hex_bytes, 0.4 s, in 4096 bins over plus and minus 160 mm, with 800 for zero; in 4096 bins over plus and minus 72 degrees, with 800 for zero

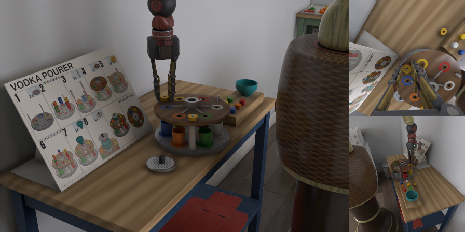R -34 494 1276, 1 100 0, 98 -1 17, 25. Camera 1448, 0 41 91, 100 1 0

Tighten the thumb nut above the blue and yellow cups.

8058038018007F1D5EDE2
